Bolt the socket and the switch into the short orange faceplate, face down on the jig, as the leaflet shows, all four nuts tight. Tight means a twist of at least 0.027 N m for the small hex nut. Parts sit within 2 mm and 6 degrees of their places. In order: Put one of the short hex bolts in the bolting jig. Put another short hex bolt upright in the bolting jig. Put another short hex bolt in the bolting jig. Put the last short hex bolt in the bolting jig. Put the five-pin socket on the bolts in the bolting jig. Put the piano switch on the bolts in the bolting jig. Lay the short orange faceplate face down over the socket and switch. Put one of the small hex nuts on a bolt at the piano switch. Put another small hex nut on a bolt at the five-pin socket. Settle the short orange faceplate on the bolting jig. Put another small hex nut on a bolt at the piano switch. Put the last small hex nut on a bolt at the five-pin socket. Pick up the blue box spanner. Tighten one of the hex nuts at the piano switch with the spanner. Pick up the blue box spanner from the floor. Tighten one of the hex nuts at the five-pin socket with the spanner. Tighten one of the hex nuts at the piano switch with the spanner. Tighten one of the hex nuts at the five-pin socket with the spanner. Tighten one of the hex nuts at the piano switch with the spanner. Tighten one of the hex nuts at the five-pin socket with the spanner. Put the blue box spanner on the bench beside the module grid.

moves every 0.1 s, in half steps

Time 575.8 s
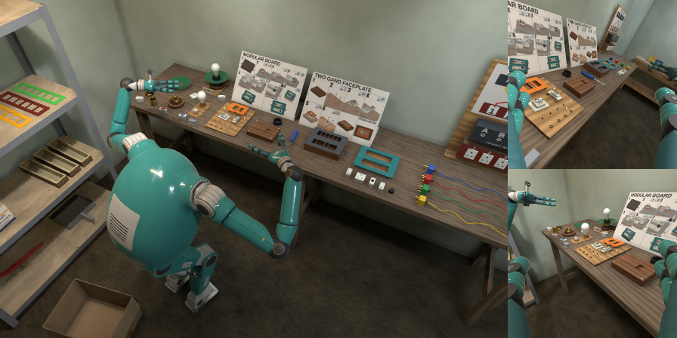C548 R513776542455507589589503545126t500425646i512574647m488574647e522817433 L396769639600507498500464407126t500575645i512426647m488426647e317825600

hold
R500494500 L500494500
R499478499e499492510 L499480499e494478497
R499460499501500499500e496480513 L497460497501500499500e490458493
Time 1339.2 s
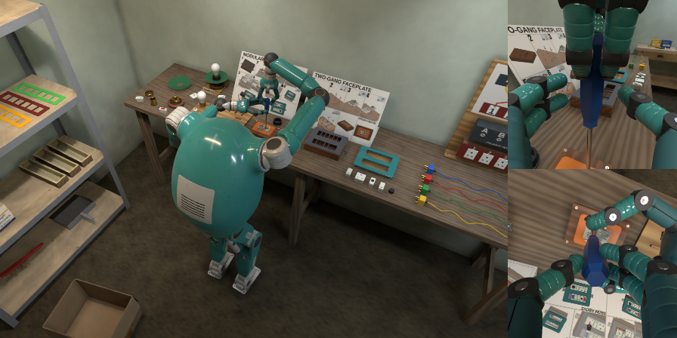C548 R517779620495600500401496511016t500483646i512515646m488517647e569734566 L514789622599500488488499401050t500534646i512467646m488467646e398827599

hold
hold
Lt500495500i500505500m500505500
hold
Lt500495500
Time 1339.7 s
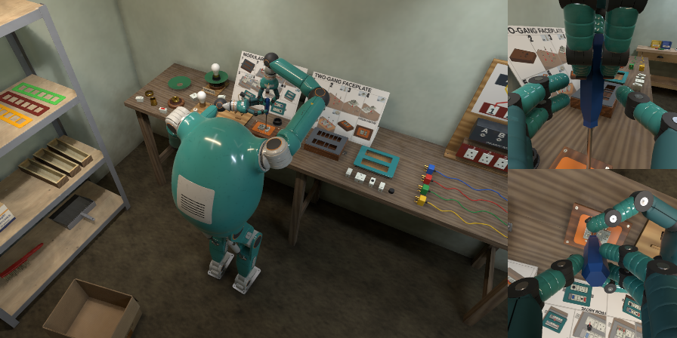C548 R517779620496600500401496511016t500483646i512515646m488517647e569734566 L514789622599500488488499401044t500531646i512470646m488470646e398827599

Lt500494500i500505500m500505500
Lt500494500i500505500m500505500
Lt500494500i500505500m500505500
Lt500494500i500505500m500505500
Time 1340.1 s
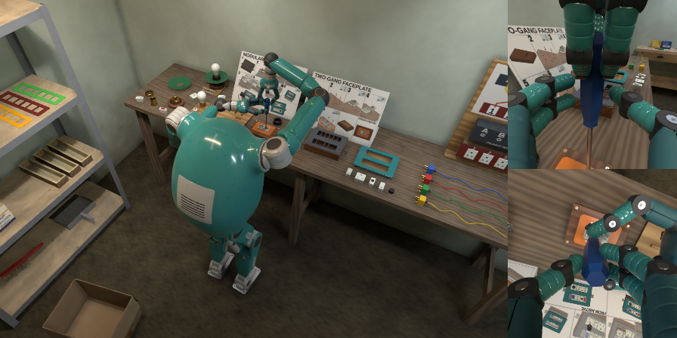C548 R517779620496600500401496512016t500483646i512515646m488517647e569734566 L514789622599500488488499401032t500525646i512475646m488475646e398827599

Lt500494500i500505500m500505500
Lt500494500i500505500m500505500
Lt500494500i500505500m500505500
Lt500494500i500505500m500505500
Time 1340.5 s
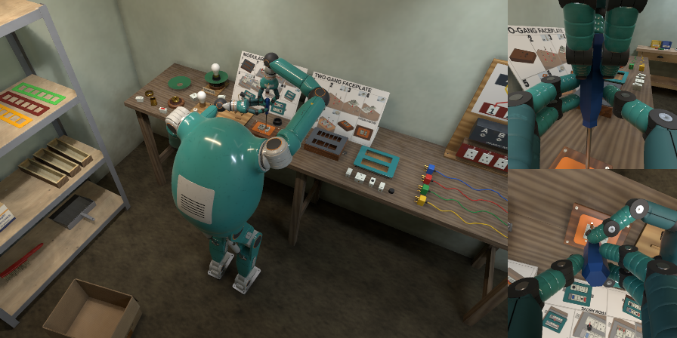C548 R517779620496600500401496512016t500483646i512515646m488517647e569734566 L514789622599500488488499401021t500518646i512480647m488480647e398827599

Lt500499500i500500501m500502500
Lt500493497i500505498m500505498
Lt500485493i500511496m500511496
Lt500478489i500517493m500516494
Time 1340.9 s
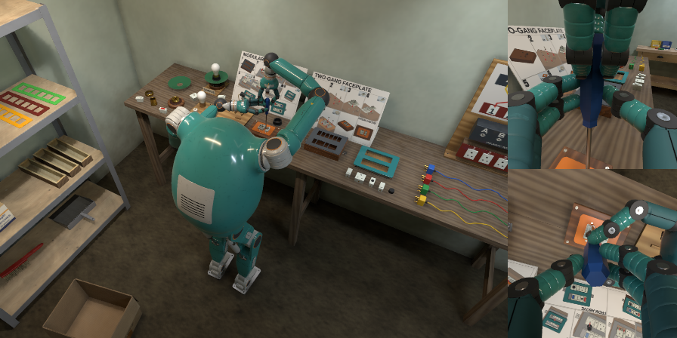C548 R517779620496600500401496512016t500483646i512515646m488517647e569734566 L514789622599500488488499401019t500517646i512481647m488481647e398827599

hold
Lt500479490m500516494
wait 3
Rt500506498i500497499m500494498
Rt500501500i500499500m500499500
Rt500499500i500501500m500501500
Rt500497500i500503500m500502500
Rt500496500i500504500m500504500
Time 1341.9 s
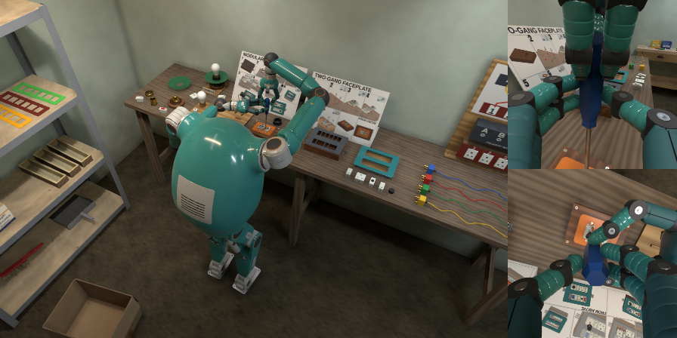C548 R517779620496600500401496512018t500482646i512516647m488518647e569734566 L514789622599500488488499401017t500516645i512482646m488482646e398827599

Rt500493500i500507500m500506500
Rt500492499i500508500m500509499
Rm500506499
Rm500503500
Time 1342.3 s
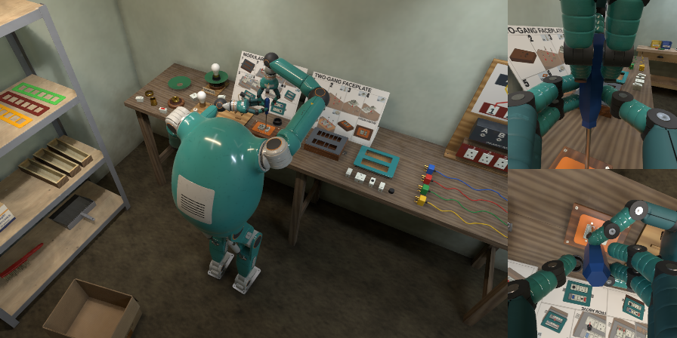C548 R517779620496600500401496512035t500474646i512524647m488526647e569734566 L514789622599500488488499401017t500516645i512482646m488482646e398827599

Rt500499500
R499500501501496499500
R500500503500486497500m500499500
R499498504501480496500
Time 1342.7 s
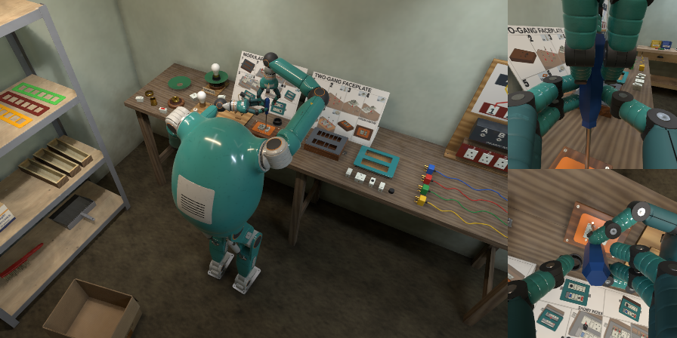C548 R517779620497600500400497507037t500473646i512526647m488527647e568734566 L514789622599500488488499401017t500516645i512482646m488482646e398827599

R500498506501476496500
R500500506501480496500
R500502503500490497500
R500500500
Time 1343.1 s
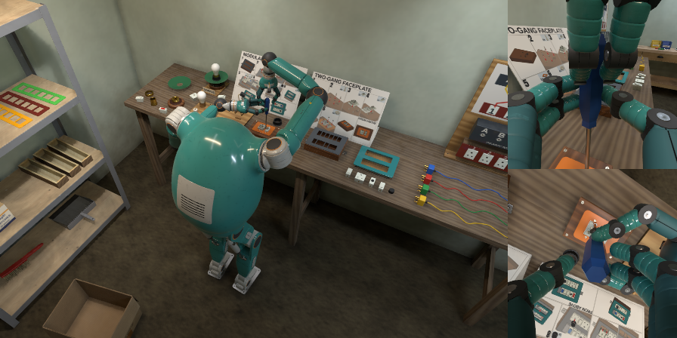C548 R517779621499600500400499493036t500473646i512526647m488526647e567734567 L514789622599500488488499401017t500516645i512482646m488482646e398827599

hold
hold
Rt500505500i500495500m500494500
hold
Rt500505500i500495500m500494500
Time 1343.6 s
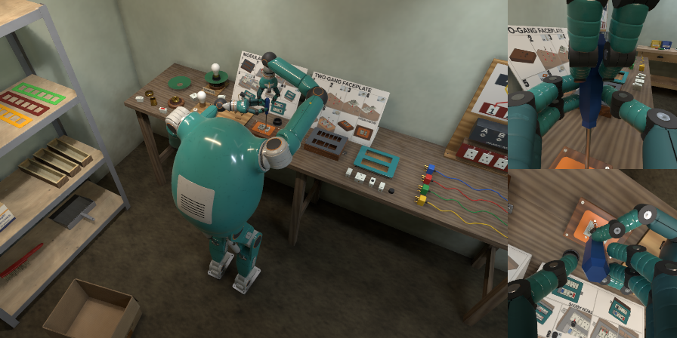C548 R517779621499600500400499494030t500476646i512523647m488522647e567734567 L514789622599500488488499401017t500516645i512482646m488482646e398827599

Rt500505500i500495500m500494500
Rt500505500i500495500m500494500
Rt500505500i500495500m500494500
Rt500505500i500500499m500494500
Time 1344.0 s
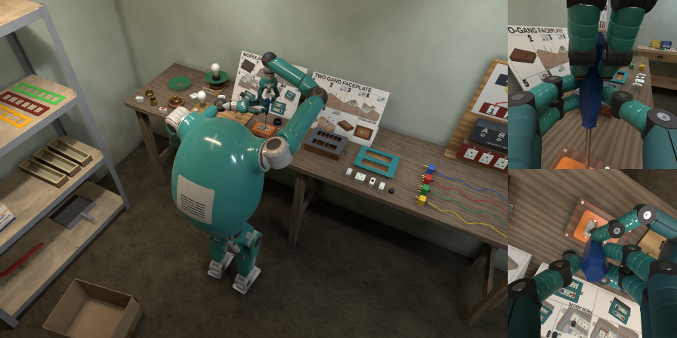C548 R517779621499600500400499494019t500482645i512519647m488516647e567734567 L514789622599500488488499401017t500516645i512482646m488482646e398827599

Rt500505500i500501500m500494500
Rt500502499i500497499m500497499
Rt500508496i500490497m500492496
Rt500513494i500486496m500489495
hold
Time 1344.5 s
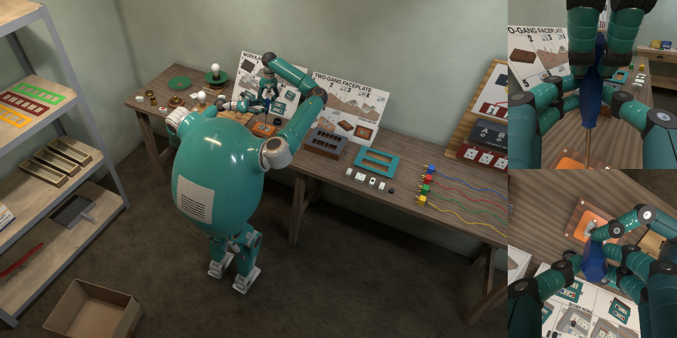C548 R517779621499600500400499494015t500484645i512518646m488514647e567734567 L514789622599500488488499401017t500516645i512482646m488482646e398827599

R500500500 Lt500480491i500517493m500517493
hold
Rm500490496
Rt500513495
hold
Ri500487496m500489496
Rt500514494
Ri500486495m500488495 Lt500488495i500510496m500510496
Lt500498499i500502499m500502499
Rt500515493 Lt500501500i500499500m500499500
Lt500502500i500498500m500498500
Lt500503500i500497500m500497500
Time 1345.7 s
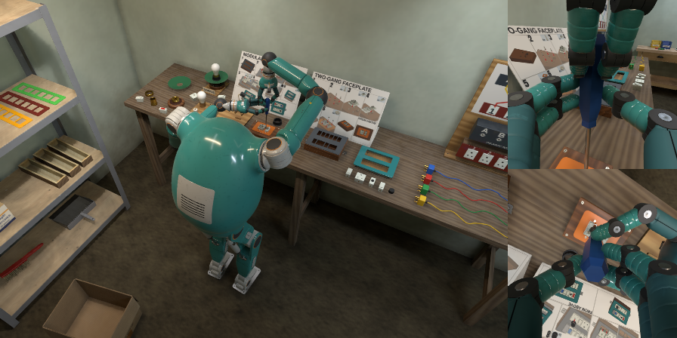C548 R517779621499600500400499494013t500485645i512517647m488513646e567734567 L514789622599500488488499401020t500518645i512480646m488480646e398827599

Lt500508500i500494500m500494500
Lt500516500i500487500m500486500
Li500489500m500489500
Lt500509500m500493500
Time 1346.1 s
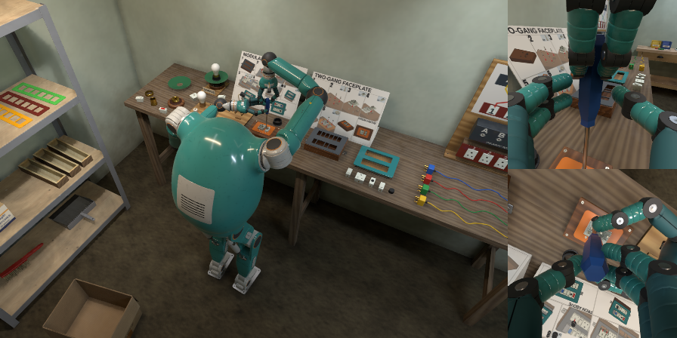C548 R517779621499600500400499494013t500485645i512517647m488513646e567734567 L514789622599500488488499401044t500531645i512470647m488469647e398827599

hold
hold
hold
L499504501500500503500
R500500500500498500500 L497510503502500504500
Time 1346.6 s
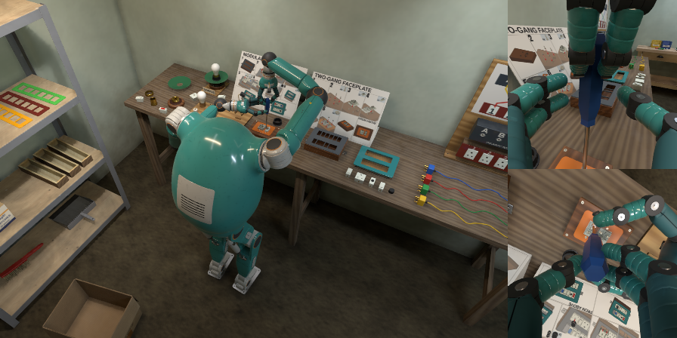C548 R517779621499600500400499494013t500485645i512517647m488513646e567734567 L514789622599500488488499401049t500534645i512467647m488467647e398827599

R497500500500488500500 L493522504502500507500
R493500502500474500500 L492532506500500511500
R490500504500450500500 L489536509502500513500
R486500506501428499500e490502507 L488540510503500514500
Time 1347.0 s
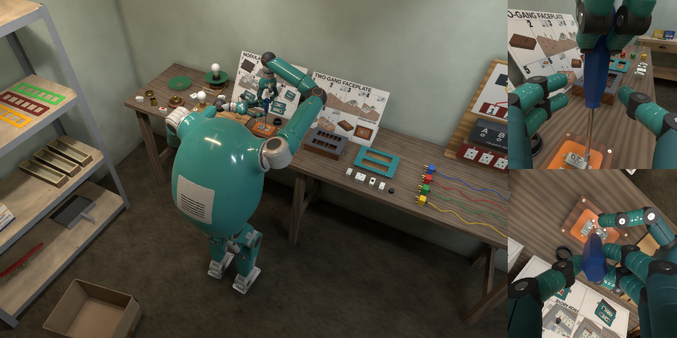C548 R516779622499600500404499473013t500485645i512517647m488513646e566735568 L512795623599508489489500401049t500534645i512467647m488467647e395826600

R483500506501414499500t500515493i500485494m500488495e487502507 L488542510502500516500
R482500505501406499500t500517492i500484493m500486494e486504509 L489540509502500516500
R480500506501404499500 L489538509502500516500
R480504506501404499500i500484494 L488542510502500516500
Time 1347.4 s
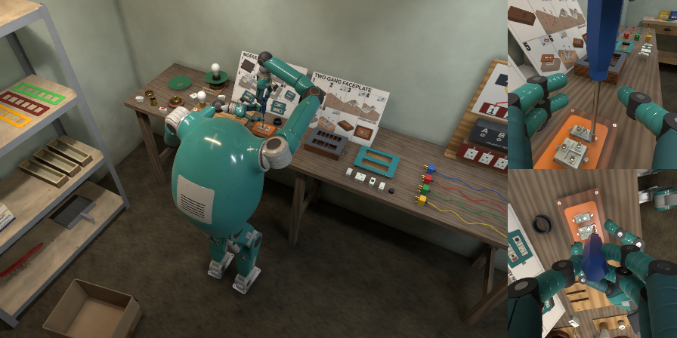C548 R512779623499600500443500418013t500485645i512517646m488512646e563736570 L509805625598519489489500401049t500534645i512467647m488467647e392823600

R480500506501402499500 L488540510503500514500
R482500505501404499500 L489540509503500514500e492498500
R482498505501408499500 L489538509502500516500
R485500505500418497500e486500509 L490534507502500513500
